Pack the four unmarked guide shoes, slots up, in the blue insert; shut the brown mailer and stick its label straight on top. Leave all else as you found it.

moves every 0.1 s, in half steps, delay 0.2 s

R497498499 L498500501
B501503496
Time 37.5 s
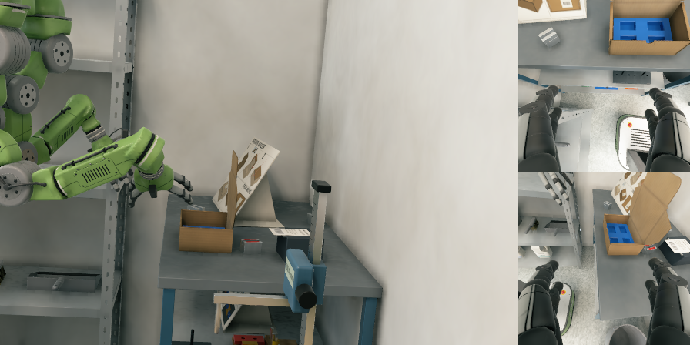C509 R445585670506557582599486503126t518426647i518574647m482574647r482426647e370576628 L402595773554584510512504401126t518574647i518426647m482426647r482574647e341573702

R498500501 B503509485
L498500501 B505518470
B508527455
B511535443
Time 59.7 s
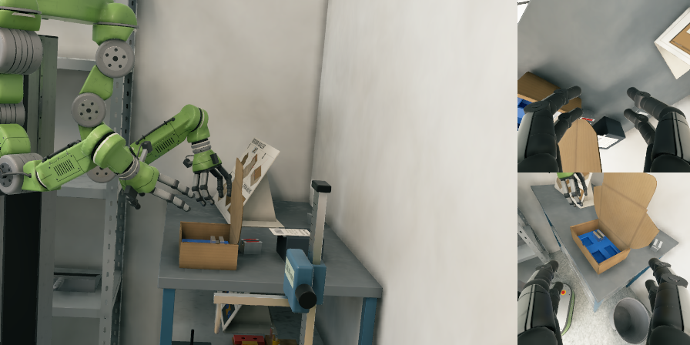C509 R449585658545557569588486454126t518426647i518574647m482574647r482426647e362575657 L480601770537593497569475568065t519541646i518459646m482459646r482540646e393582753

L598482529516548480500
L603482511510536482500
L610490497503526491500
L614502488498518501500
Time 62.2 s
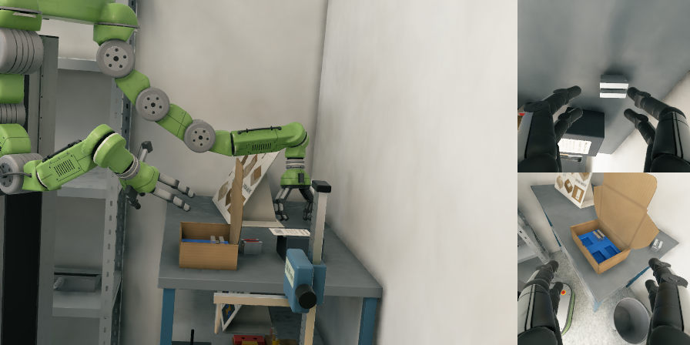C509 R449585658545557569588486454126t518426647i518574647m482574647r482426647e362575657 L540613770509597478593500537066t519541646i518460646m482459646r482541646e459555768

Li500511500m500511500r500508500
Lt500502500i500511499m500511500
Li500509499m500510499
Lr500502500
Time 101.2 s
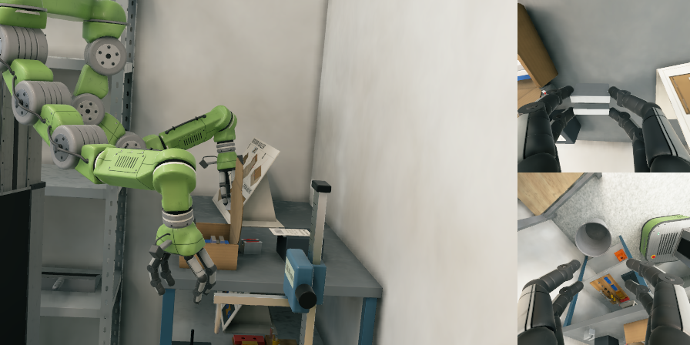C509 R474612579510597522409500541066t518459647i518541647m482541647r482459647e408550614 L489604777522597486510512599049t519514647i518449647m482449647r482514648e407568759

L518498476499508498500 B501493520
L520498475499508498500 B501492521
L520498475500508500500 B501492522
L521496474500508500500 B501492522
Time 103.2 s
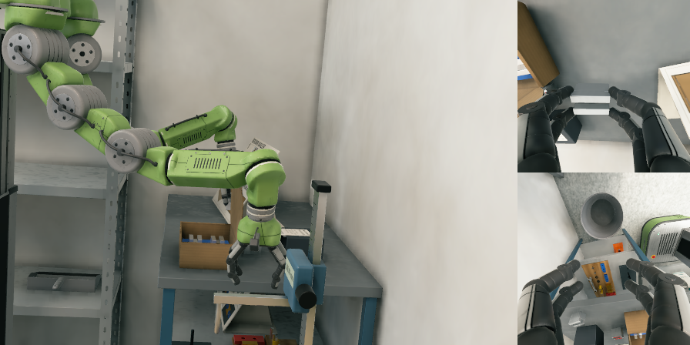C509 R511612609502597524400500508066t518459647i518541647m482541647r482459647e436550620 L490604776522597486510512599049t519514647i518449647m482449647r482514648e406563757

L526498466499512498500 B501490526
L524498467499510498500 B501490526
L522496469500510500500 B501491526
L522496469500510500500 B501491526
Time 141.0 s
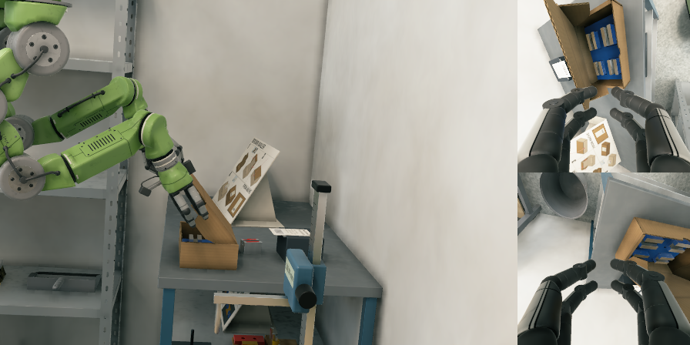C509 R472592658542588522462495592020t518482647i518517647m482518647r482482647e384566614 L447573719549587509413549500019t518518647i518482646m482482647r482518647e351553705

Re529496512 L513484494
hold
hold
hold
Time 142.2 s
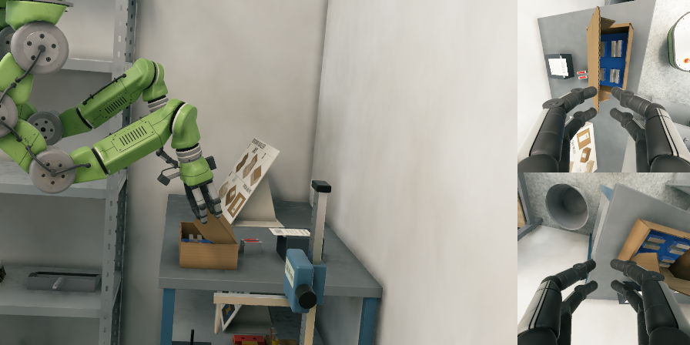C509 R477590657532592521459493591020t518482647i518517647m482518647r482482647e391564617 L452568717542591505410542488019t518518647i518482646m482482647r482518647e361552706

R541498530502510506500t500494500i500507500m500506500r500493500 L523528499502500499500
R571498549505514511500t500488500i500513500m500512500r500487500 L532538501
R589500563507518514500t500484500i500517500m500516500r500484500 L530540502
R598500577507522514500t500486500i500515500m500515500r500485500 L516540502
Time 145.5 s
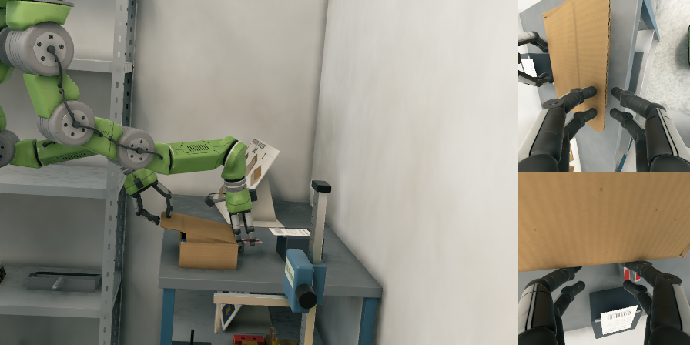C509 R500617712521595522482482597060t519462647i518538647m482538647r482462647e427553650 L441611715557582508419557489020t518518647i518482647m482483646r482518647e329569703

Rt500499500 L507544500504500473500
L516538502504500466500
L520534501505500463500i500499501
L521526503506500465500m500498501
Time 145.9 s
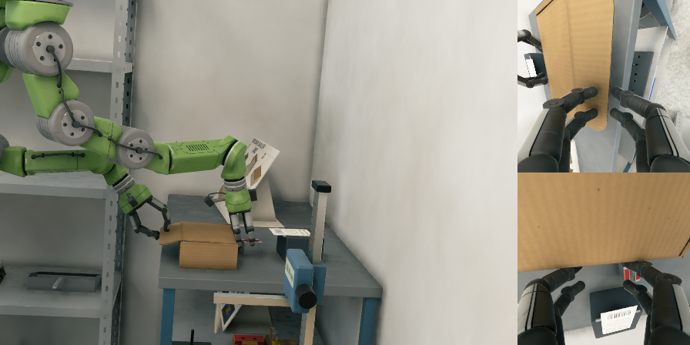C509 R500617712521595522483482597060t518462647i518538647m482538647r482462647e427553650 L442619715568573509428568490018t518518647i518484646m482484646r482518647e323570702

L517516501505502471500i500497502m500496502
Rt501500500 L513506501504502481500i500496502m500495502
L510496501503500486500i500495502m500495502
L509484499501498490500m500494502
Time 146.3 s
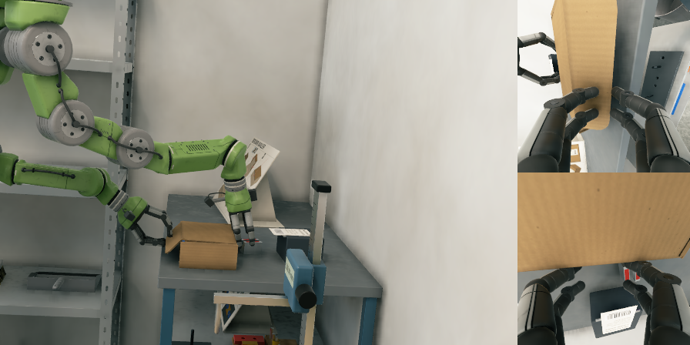C509 R500617712521595522483482597060t518461647i518538647m482538647r482462647e427553650 L445623716583556510445583493017t518518647i518485645m482485646r482518647e318572702

L509470499502500492500i500494503
L512458500502500492500i500495502r500499499
L514454500500500493500m500501499
L520454501500500493500t500498499m500502499r500498499
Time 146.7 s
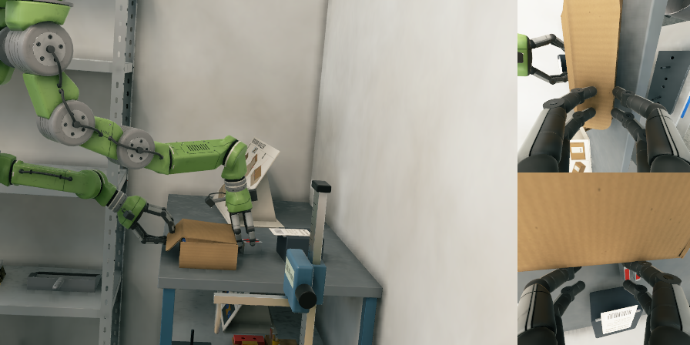C509 R500617712521595522483482597060t519461647i518538647m482538647r482462647e427553650 L446618716586550511450587494022t518520647i518482647m482480648r482520647e317572702

Rt500501500 L520458501501500494500t500497499
L523460502501498494500i500497500r500497499
L520468501501498494500m500501500
L518474502t500497499
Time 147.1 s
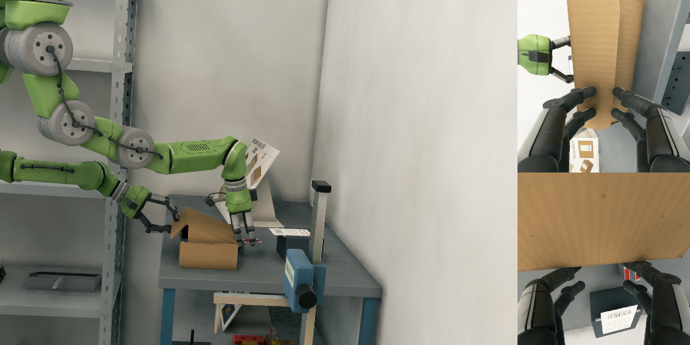C509 R500617712521595522483482597060t519462647i518538647m482538647r482462647e427553650 L449610716588547511454588494022t518519647i518481647m482481647r482519647e318572702

L518480502498500508500t500497499
L520486501497500528500r500497500
Ri500501500 L517492501496500531500r500498500
L512494500t500500501i500497502r500500501
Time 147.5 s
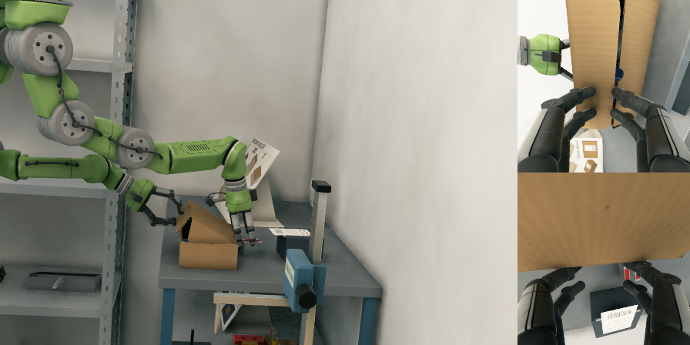C509 R500617712521595522483482597060t519462647i518538647m482538647r482462647e427553650 L452607716584553511447585493018t518517646i518482646m482483646r482517646e322572702

L507492500502500492500t500501501r500501501
L507482500504498466500t500502501m500497501r500502500
L504480499505498461500t500501500i500495503r500501500
L502488499504500476500i500494503m500497501
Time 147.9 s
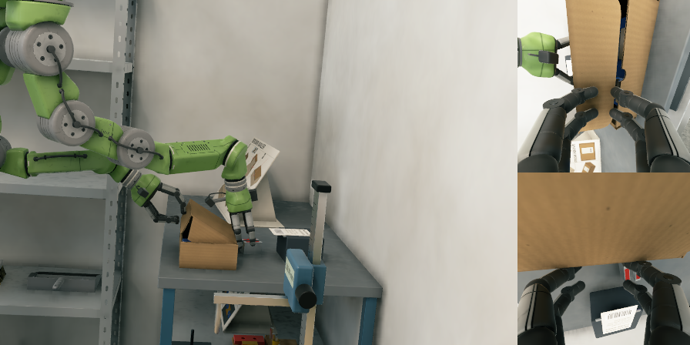C509 R500617712521595522483482597060t519462647i518538647m482538647r482462647e427553650 L453605717586550511450587494017t518517647i518484646m482484646r482517647e323572702

Lm500499500
Li500501499
Li500502498
L503490501501500497500t500505500i500497498m500495500r500506500
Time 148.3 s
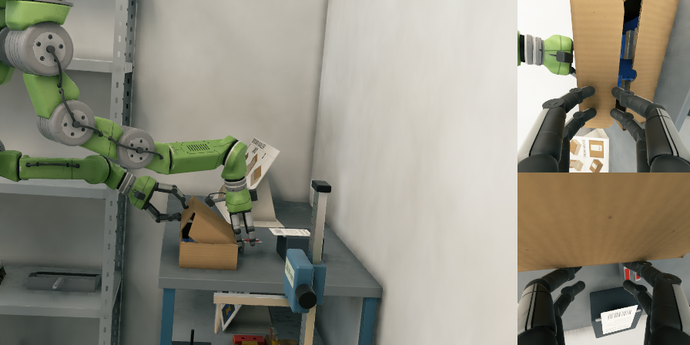C509 R500617712521595522483482597060t519462647i518538647m482538647r482462647e427553650 L454603717590541512459591495022t518518647i518480648m482482647r482518646e320572702

L507480500500500493500t500511500i500491499m500490500r500513500
L510474501502500492500t500517500i500485500m500485500r500520500
L514476500t500519499i500484500m500484500r500523499
L517482501501500504500t500516499i500489500r500520499
L523488502497500517500t500506500r500515499
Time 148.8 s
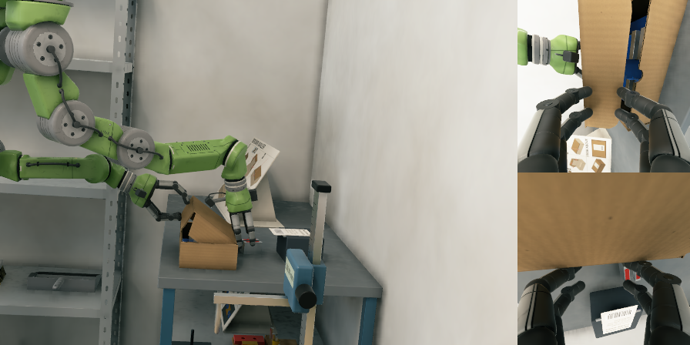C509 R500617712521595522483482597060t519462647i518538647m482538647r482462647e427553650 L455600717592538512463593495045t518532647i518471647m482471647r482531646e321572702

Rt500501499i500501499 L525494502495500529500t500499500
L530498502495500539500t500494500i500506500m500507499r500495501
L530500502494500545500t500486499i500518497m500518497r500479499
L528502503492500543500t500478496i500529492m500529492r500465495
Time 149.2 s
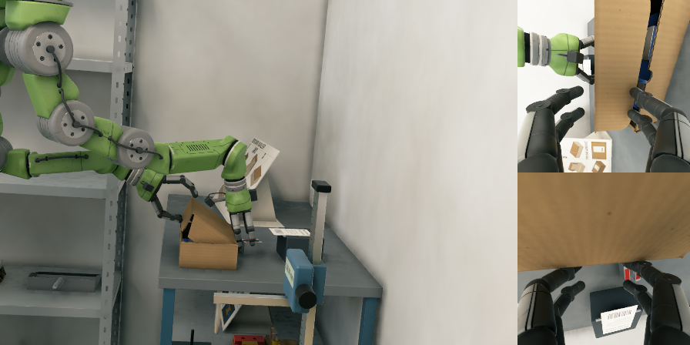C509 R500617712521595522483482597060t519462647i518538647m482538647r482462647e427553650 L459599717587548512452588494065t518544646i518463646m482462647r482547645e327572703

L520500501496500534500i500525493m500524493r500470494
Rt500500501i500502501 L507500500498500518500t500491499i500511498m500512498r500482497
Lt500498501i500502501m500503501r500495500
Ri500501501 Lt500504502i500495503m500496503r500503502
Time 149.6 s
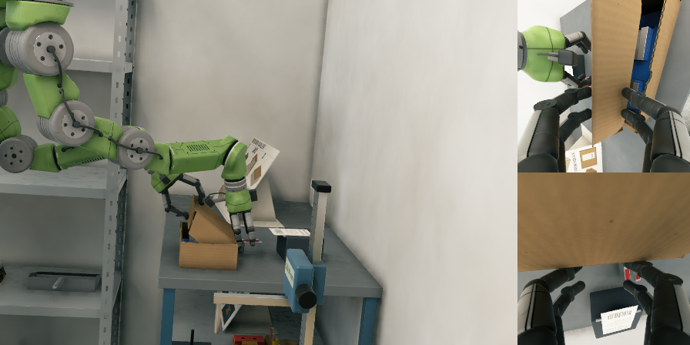C509 R500617712521595522483482597059t518463646i518538646m482538647r482462647e427553650 L464600718570571509429570491030t518527644i518482642m482481643r482528645e344570704

Li500495502m500495502r500504502
L502500499t500504501i500494502m500495502r500506502
Rt500499500 Lt500504501i500494501m500494501r500503501
Lt500504501i500495501m500495501r500502500
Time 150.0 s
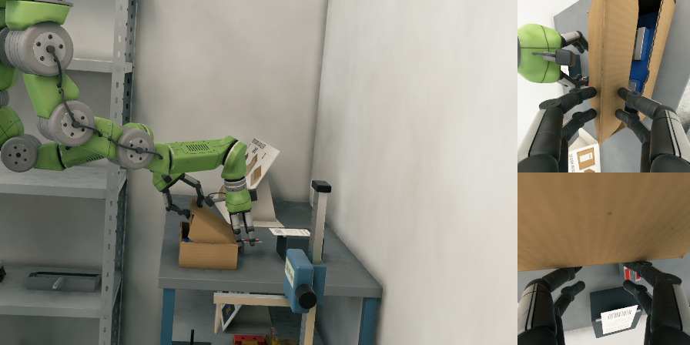C509 R500617712521595522483482597060t518462647i518538647m482538647r482462647e427553650 L463600718568573509427568490031t518528645i518480645m482480645r482527646e346570704

L500500500500500500500t500501500i500498500m500498500r500499499
L499506498500500507500t500497499i500503499m500503499r500495499
L499514498499500513500i500504499
L499520498498500516500t500495499i500506499m500506499r500493499
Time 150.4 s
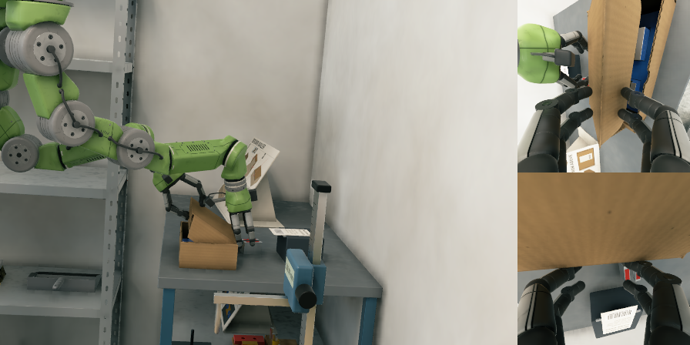C509 R500617712521595522483482597061t518462647i518538647m482538647r482462647e427553650 L463601718567574509427567490039t518531646i518476645m482476646r482530645e347570705

L497524499498500516500t500496500i500505500m500505500r500494500
L499522498498500516500
L502520499499500513500r500494499
L499516498499500510500i500501500m500502500
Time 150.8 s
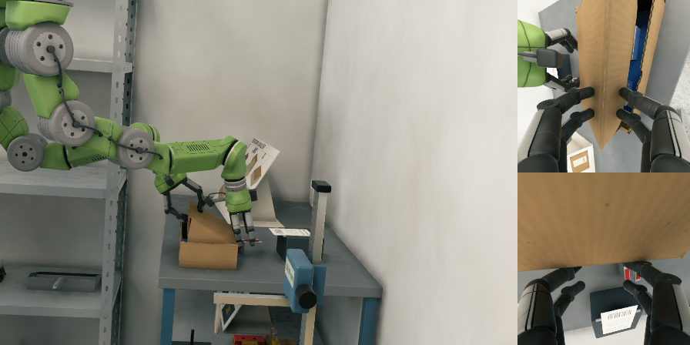C509 R500617712521595522483482597061t518462647i518538647m482538647r482462647e427553650 L463605718558581508420559490032t518529646i518480645m482480645r482528646e351569705

Rt500501500 L494514499498500508500r500493498
Ri500500499 Lt500496499
hold
Lr500494499
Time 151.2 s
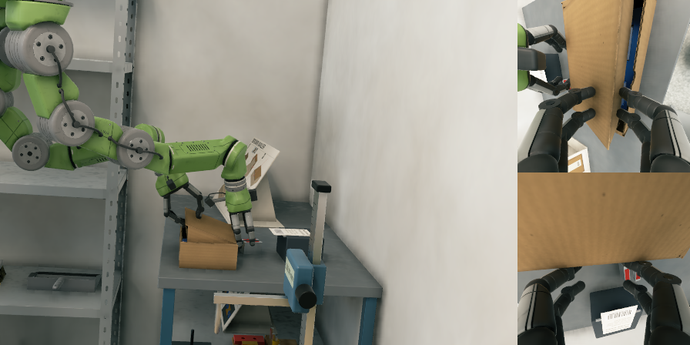C509 R500617712521595522483482597061t518462647i518538647m482538647r482462647e427553650 L462608718553585507416553489032t518529646i518480645m482480645r482527646e353568705

hold
Rt500503500i500497501m500497500r500503500 L497504499t500497500m500502500r500496499
R497494499t500509500i500492501m500491500r500509500 L483510499501504504500t500499500i500501500m500501500r500498500
R497488499t500512500i500488501m500488500r500512500 L467518497498504508500t500501500i500499500m500499500r500501500e487506499
R497484499t500512500i500488500m500488500r500512500 L462524496498504511500t500502500r500502500e484508498
R496480498t500513500i500487500m500487500r500512500 L462530496499502510500t500503500i500499500m500499500r500503500
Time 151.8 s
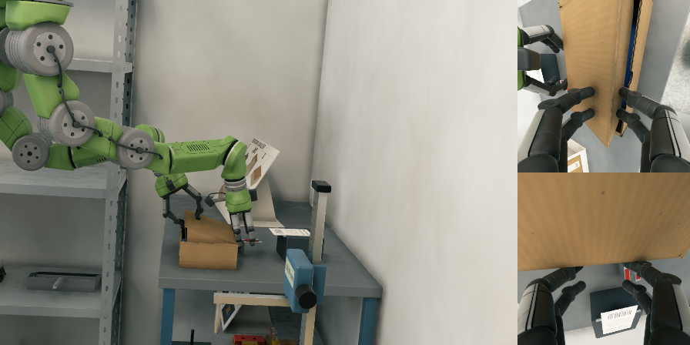C509 R500617712521595522483482597051t518467647i518535647m482533647r482467647e427553650 L460609718551586506415552490034t518528646i518478646m482478646r482528646e351569705

R501466497t500505498i500493498m500493498r500506498 L471530495500500507500r500502500
R505450492502500499500t500515495i500479493m500479493r500521493 L481528496499500506500t500499500
R515428490507502500500t500523490i500466484m500467484r500534484 L491518497t500499500m500500499
R525416486517504501500t500501502i500499502m500500502r500501502 Li500501499m500501499
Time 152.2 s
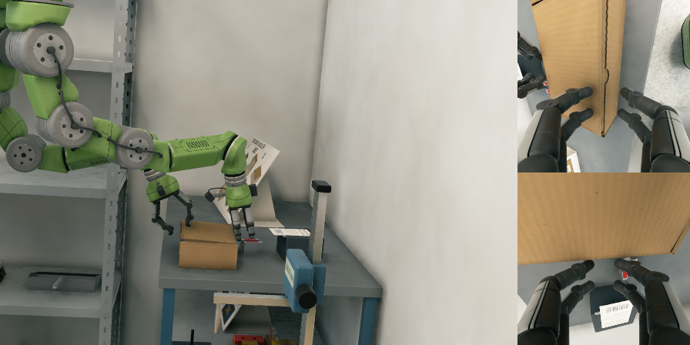C509 R500611712521595522482482597025t518480646i518521646m482520646r482479646e427552649 L453615717546588505412547490038t518531646i518476646m482476646r482530646e348570705

R540424488536508500500t500500502i500499502m500499502r500501502
R552448488552512502500t500491504i500512506m500511505r500489505
R556466490560514501500i500508503
R551480490559512499500 Lm500502500
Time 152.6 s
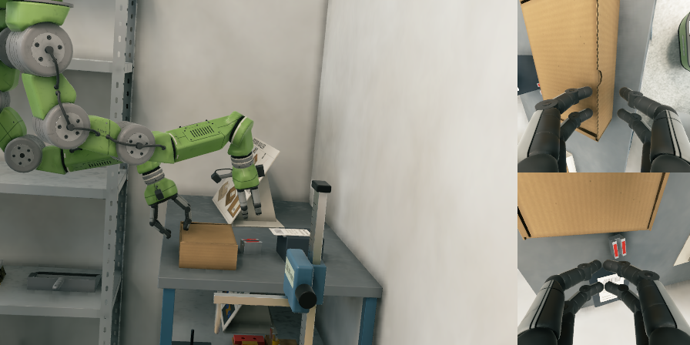C509 R506596711522590538487464592005t518489645i518509644m482509644r482491644e429551643 L453617717546589505412546490038t518530646i518476645m482476645r482530646e348570705

R539488494548510500500 Li500502500
R526492495533508500500 L497500499
R512496497
R503498498506502498500
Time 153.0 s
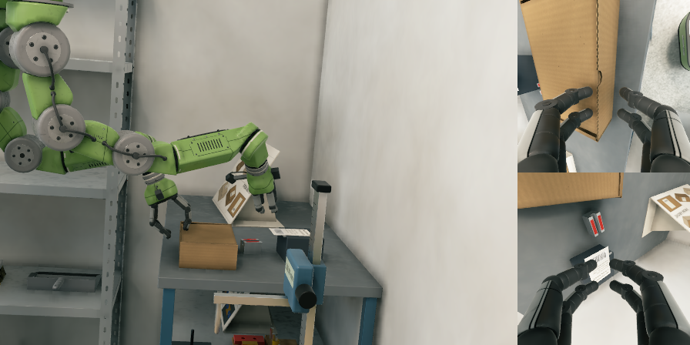C509 R516591710526571566494433574018t518483646i518517647m482517646r482483646e430555635 L453617717546589505412546490037t518530646i518476645m482476645r482530646e348570705

hold
hold
Lm500502500
hold
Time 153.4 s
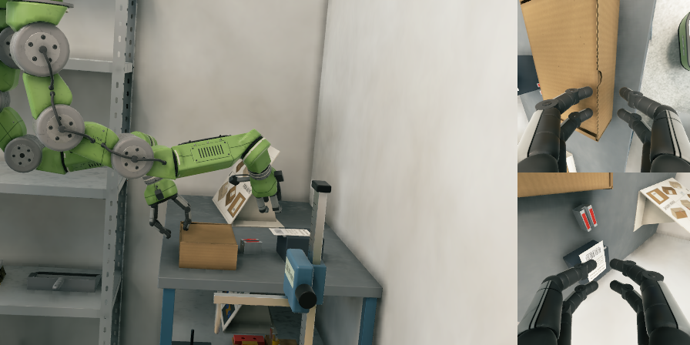C509 R518591710527567569494430571018t518483646i518517647m482517646r482483646e430556635 L453617717546589505412546490037t518530646i518476645m482476645r482530646e348570705

R497500502
Lm500503499
R497498502
hold
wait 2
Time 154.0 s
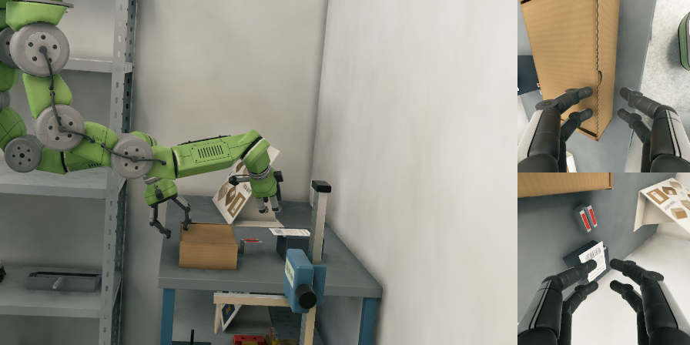C509 R517591710527567569494430571018t518483646i518517647m482517646r482483646e430556635 L453617717546589505412546490037t518530646i518476645m482477645r482530646e348570705

R496518505511504502500 L497480499t500495501i500503502m500502502r500496501
R492538510525508505500 L492456503501502502500t500490501i500502502r500490501
R488560515537512509500 L485432517506510506500t500489500i500503501m500502501r500489500
R488570518544516509500 L474426534513522508500t500494500i500505500m500504500r500495500
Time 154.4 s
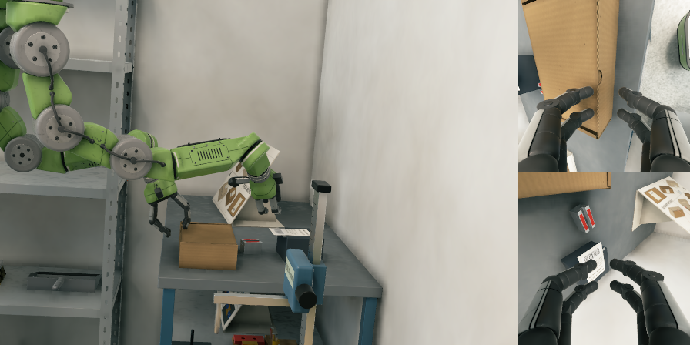C509 R517595712528562573498424565018t518483646i518517647m482517646r482483646e429558634 L452613717545589505411545491031t518525647i518478647m482478646r482527647e348569705

R487578520547518510500 L464444555519536514500t500496500m500505500r500495500
R488574522544518509500 L459466565524544518500t500495498i500507498m500507498r500493498
R498556525530514506500 L465484559521538517500t500498500i500501500m500501500r500498500
R506534532517508503500 L475490542515526512500m500500501r500499500
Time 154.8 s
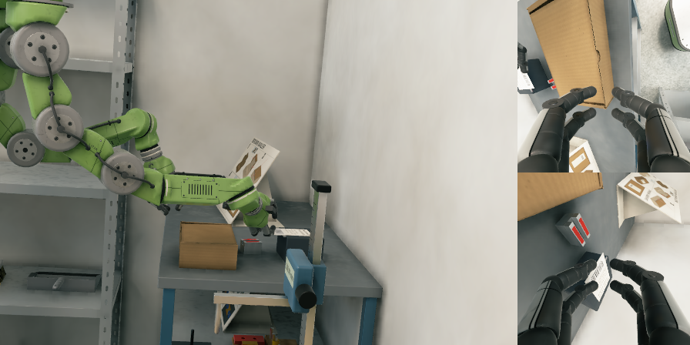C509 R515607716532542585508409542018t518483646i518517647m482517646r482483646e426565632 L446602725540591506409539512020t518518647i518482647m482482646r482519647e349566705

R513518535r500492504 L488496522507514507500m500499501
R517510534r500486507
R519504526503500501500r500481510
Rr500478511
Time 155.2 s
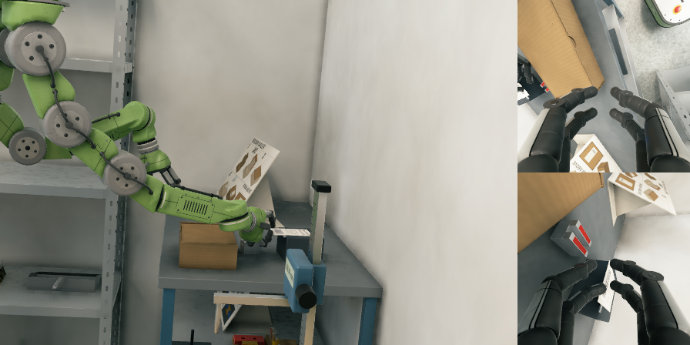C509 R515614721536533587512406531018t518483646i518517647m482517646r482496639e429565636 L441600732535593508410531531018t518517647i518483646m482483647r482517646e350565706

Rr500475512
R513504508r500472512
Rr500469511
Rr500466511
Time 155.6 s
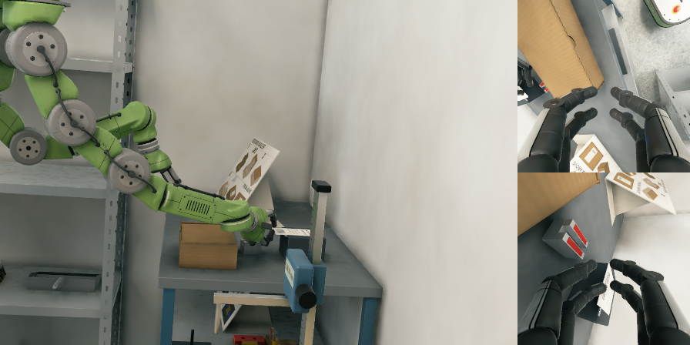C509 R516613723536532587512405530018t518483646i518517647m482517646r482496641e430565637 L441600732534594508410531531018t518517647i518483647m482483647r482517646e350565706

Rr500464510
Rr500462510 L507502503
Rr500460509 L509504506
Rr500459508
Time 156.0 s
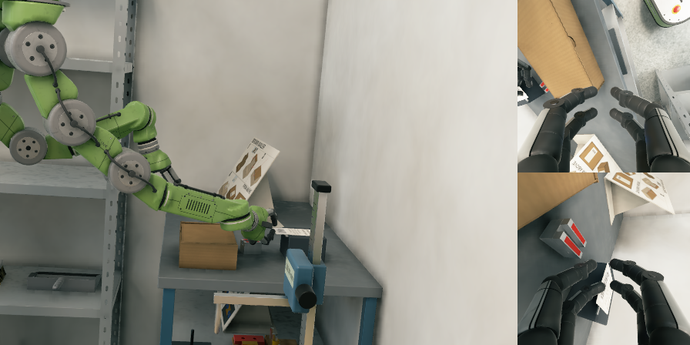C509 R516612723537532587512405530018t518483646i518517647m482517646r482494643e430565637 L441600732534594508410531531018t518517647i518483647m482483647r482517646e351565706

Rr500457507
Rr500456507
Rr500455506
R503516505r500454506
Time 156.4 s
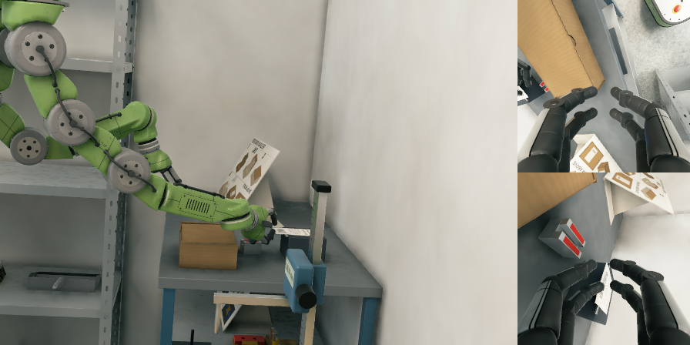C509 R516612723537532587511405530018t518483646i518517647m482517646r482492644e430565637 L442600733534594508410531530018t518517647i518483647m482483647r482517646e351565707

R497514502r500453506
R487516499498502504500r500454505
R481522496498506504500r500455505
R484514498501508502500r500481501
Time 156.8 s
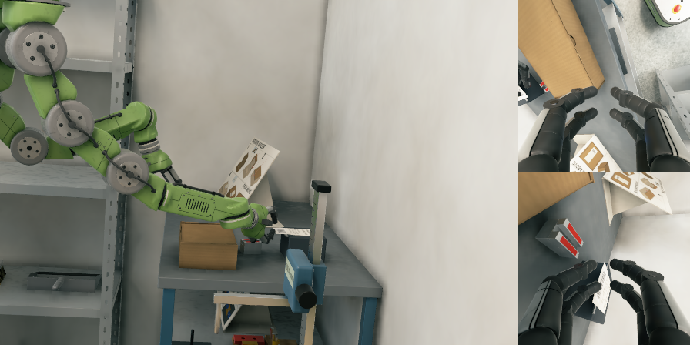C509 R515612722538532587512405530018t518483646i518517647m482517646r482475649e427566636 L442600733534594508410530530018t518517647i518483647m482483647r482517646e351565707

Rr500523498
Rr500533497
R493494497500500500500r500527497
hold
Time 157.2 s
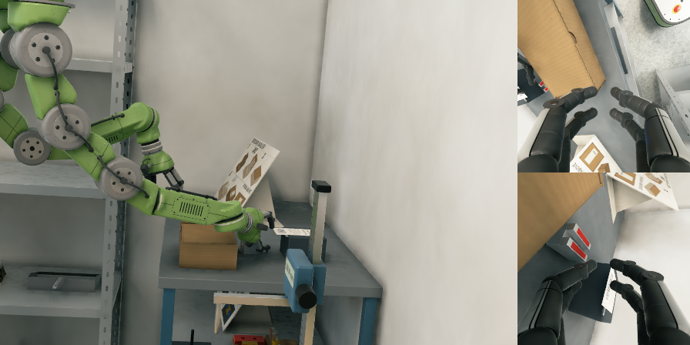C509 R514614723540532586514405529018t518483646i518517647m482517646r482469649e423568635 L443601733534594508410530530018t518517647i518483647m482483647r482517646e351565707

hold
hold
hold
R507498507
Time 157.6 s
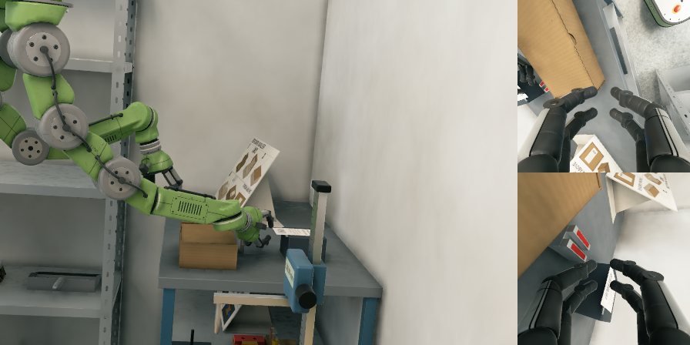C509 R514614722540533585514406530018t518483646i518517647m482517646r482482647e423568635 L443601733534594508410530530018t518517647i518483647m482483647r482517646e351565707

R516498513
R523498516500498500500
R519500514
R513498508
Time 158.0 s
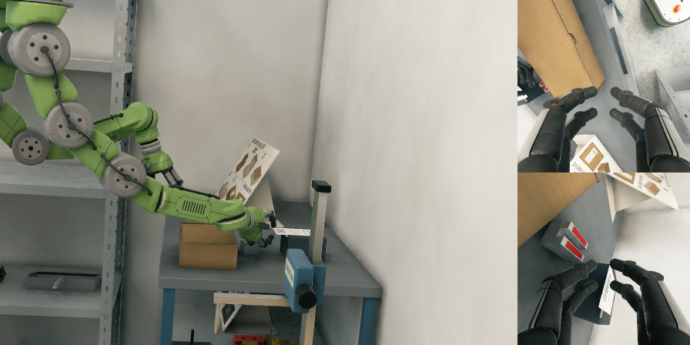C509 R517614725540533586514405530018t518483646i518517647m482517646r482482647e428566637 L442600733534594508410530530018t518517647i518483647m482483647r482517646e351565706

R501500502500500500500
hold
R496498498
hold
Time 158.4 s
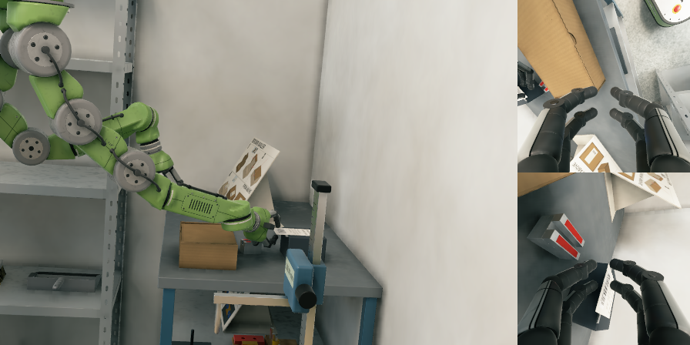C509 R518614726539533586514405530018t518483646i518517647m482517646r482482647e430564639 L443601733534594508410530530018t518517647i518483647m482483647r482517646e351565706

Rt500502500i500497500m500498500r500504500
Rt500505500i500495500m500495500r500506500
Ri500494500r500506500
Rt500505500i500494500m500495500r500506499
